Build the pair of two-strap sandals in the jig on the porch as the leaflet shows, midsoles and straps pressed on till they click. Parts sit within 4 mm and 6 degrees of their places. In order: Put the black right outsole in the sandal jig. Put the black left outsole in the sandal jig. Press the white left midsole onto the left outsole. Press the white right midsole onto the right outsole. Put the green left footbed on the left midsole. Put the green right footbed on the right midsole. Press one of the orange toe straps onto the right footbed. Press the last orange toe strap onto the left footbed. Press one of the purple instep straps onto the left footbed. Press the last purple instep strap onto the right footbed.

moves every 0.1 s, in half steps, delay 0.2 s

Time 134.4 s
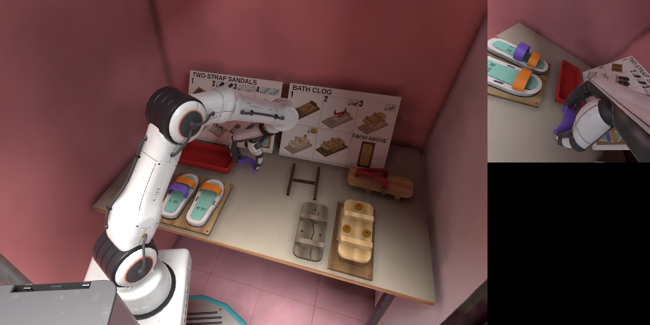C543 R497704468501600502419500559063t521523677i533608678m509608678r486560580l469560573e465595387

R422472426495480503500
R422474426495482503500
R420478424495482503500
R420486424496480501500
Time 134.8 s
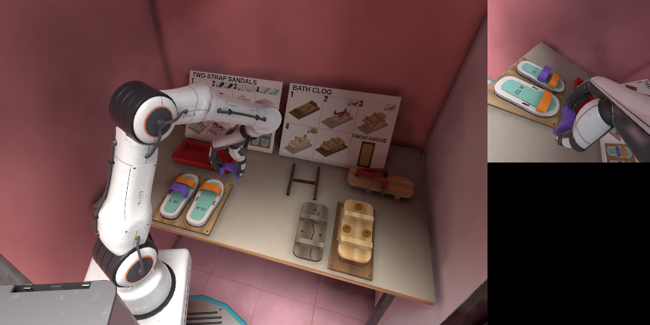C543 R479697450501600502411500545063t521523677i533608678m509608678r486560580l469560573e449583373

R424496426498480502500
R439522445497486504500
R459544464495490503500
R480548483
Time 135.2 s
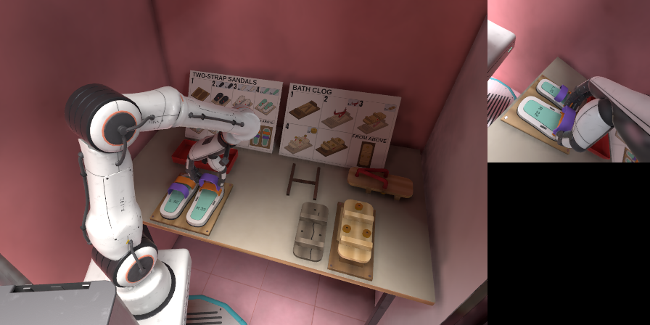C543 R463697436501600502406501533063t521523677i533608678m509608678r486560580l469560573e439578362

R495536493
R500520498500500502500
hold
Rt502543489r499501499
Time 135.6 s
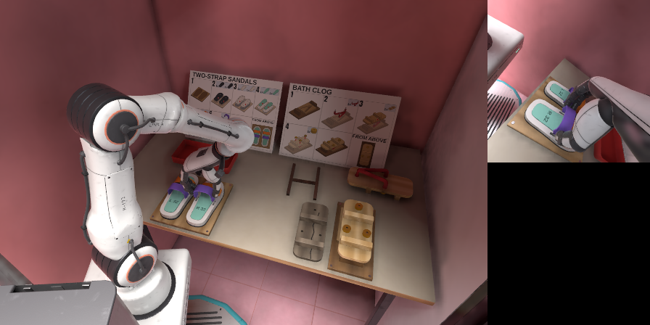C543 R461704433500600500405500531063t521523677i533608678m509608678r486560580l469560573e441579365

hold
R500502500
R500508500498500500500
R500514500
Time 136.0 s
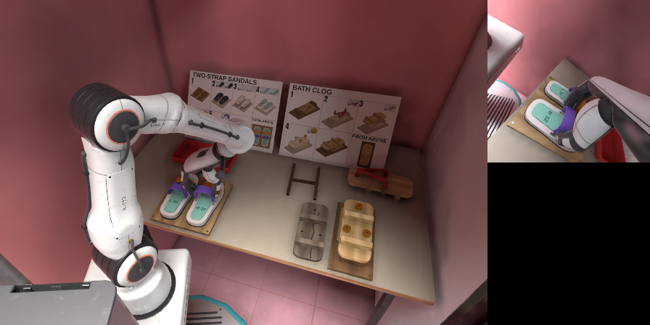C543 R461704433500600500405500531063t520523677i533608678m509608678r485561580l469560573e441579365

R500518502498502500500
R498518500
R498520500
R500520498
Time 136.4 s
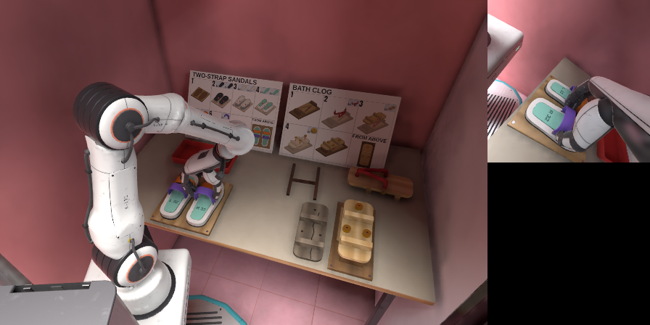C543 R460708433500600499405500532063t520523677i533608678m509608678r485561580l469560573e442580367

R500524498
R500526500
R500528500
R500530500t504544489
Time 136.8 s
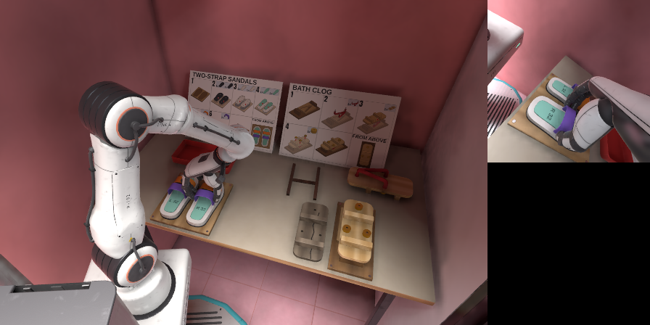C543 R461710433500600499405500532063t521523677i533608678m509608678r485561580l469560573e444580368

R500530498
R500528498
R500520498
R500510498
R500502498
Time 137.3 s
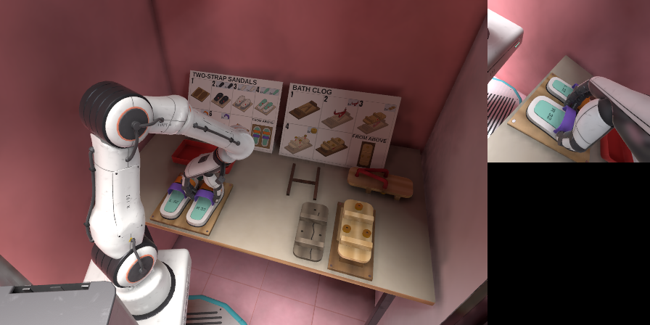C543 R460711433500600499405500532063t521523677i533608678m509608677r485561580l469560573e444580368

R500496500
R500496500
hold
hold
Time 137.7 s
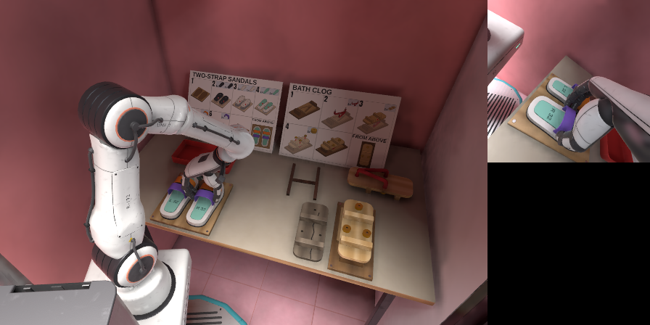C543 R461710433500600499405500532063t521523677i533608678m509608678r485561580l469560573e443580367

hold
R500502500t502523496i499489498m500489497
R500504500t501500500i500499500m500499500
Rt500499500i500501500m500501500
Rt500499500i500502500m500502500
R502502498t500499500i500502500m500502500
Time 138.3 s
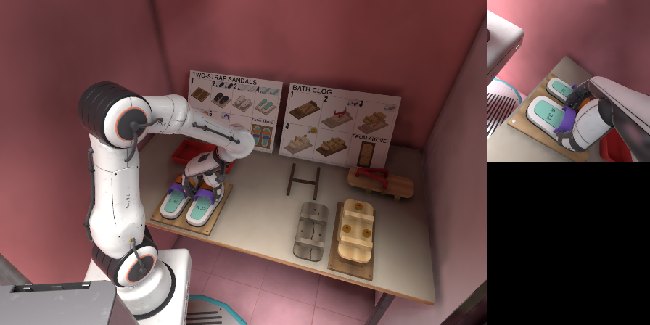C543 R461710433500600499405500532066t521521677i533608678m509609678r485561580l469560573e443580368

Rt500498500i500503500m500502500
Rt500493500i500508500m500508500r500499502l501497503
Rm500508500r500497509l500498504
R502502498t500496500i500505500m500505500r500499507l501497508
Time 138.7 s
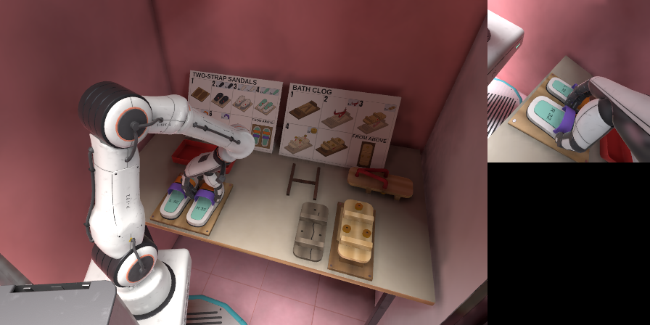C543 R461710433500600499405500532071t521519677i533612678m509612678r485561580l469560573e443580368

Ri500501500r500499504l501499504
Rt500501500r500500503
Rr500500503l500500502
Rr500500503
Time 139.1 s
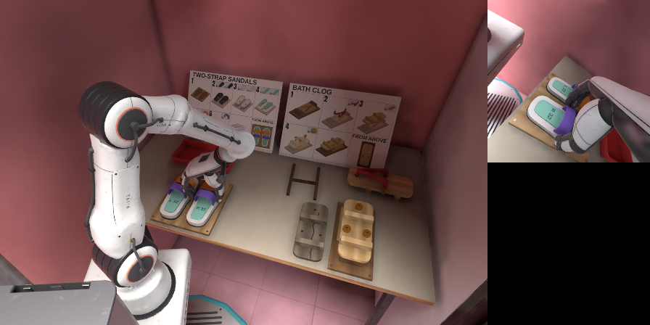C543 R461710433500600499405500532082t521514677i533618678m509618678r486559587l469556579e443580368

Rr500500503l500500502
R500500500t500497500i500503500m500503500r500500503l501500502
R500488500t500491500i500509500m500509500l501500502
R500474500t500490500i500510500m500510500r500499502l501500502
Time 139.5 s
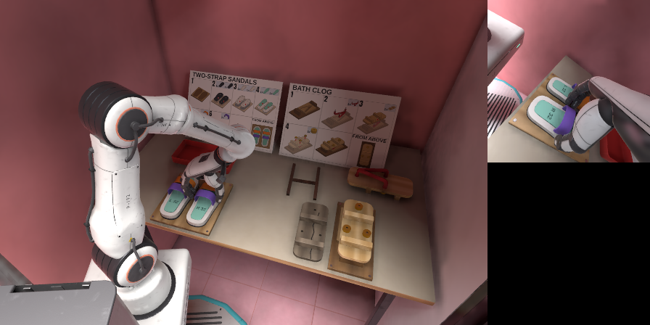C543 R461710433500600499405500532082t521515677i533618678m509618678r486558591l469556582e443580368

R500452500l501499502
R500432500
R500416500
R500412500
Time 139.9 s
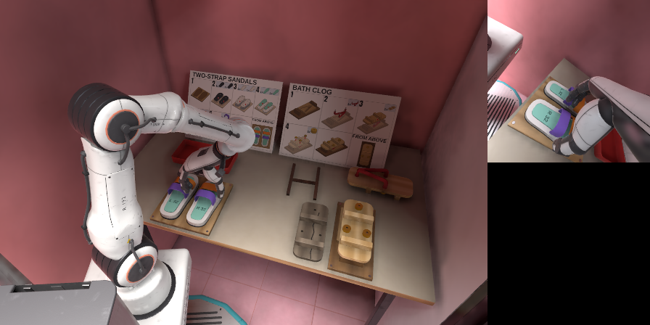C543 R461699433500600500405501532101t521505677i533628678m509628678r486557594l470556584e439578362

R500420500
R500438500
R500466500
hold
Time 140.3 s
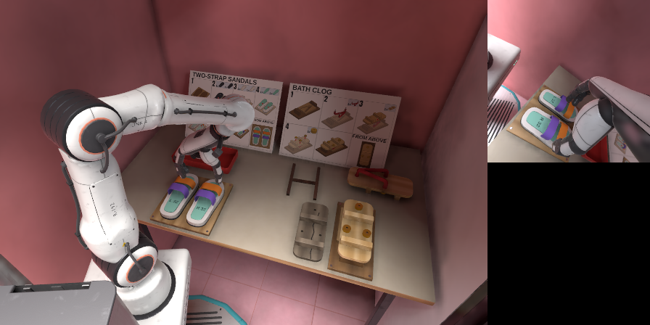C543 R461681433501600500405501532102t521505677i533628678m509628678r486557594l470555585e433577355

hold
hold
hold
hold
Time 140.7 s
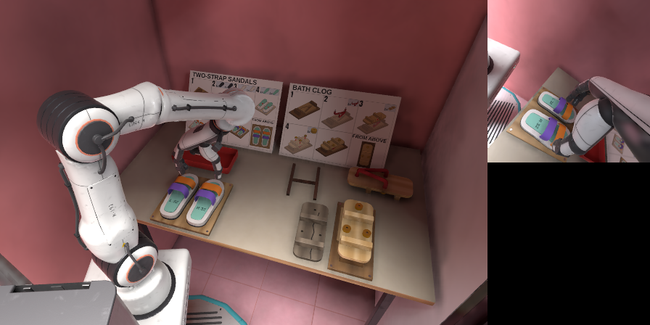C543 R461680433500600499405501532102t521505677i533628678m509628678r486557594l470555585e433577355

hold
hold
hold
hold
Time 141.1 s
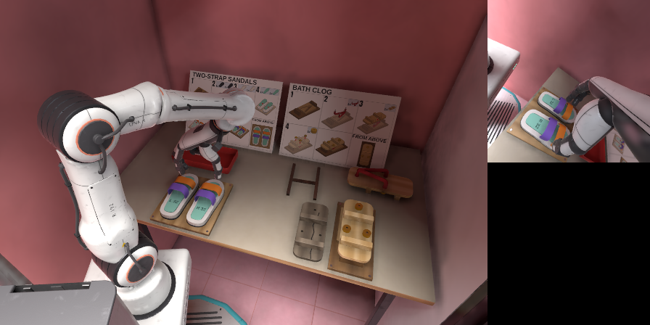C543 R461680433500600499405500532102t521505677i533628678m509628678r486557594l470555585e433577355

hold
hold
hold
hold
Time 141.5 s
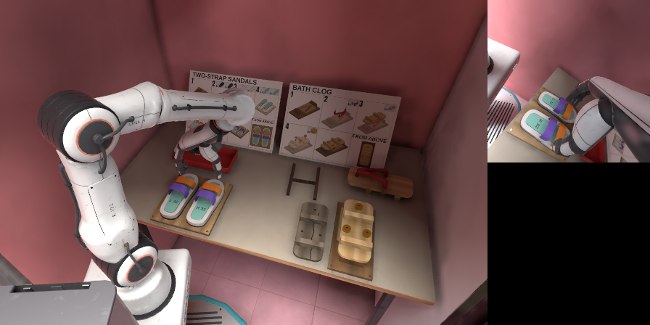C543 R461680433500600499405500532102t521505677i533628678m509628678r486557594l470555585e433577355

done
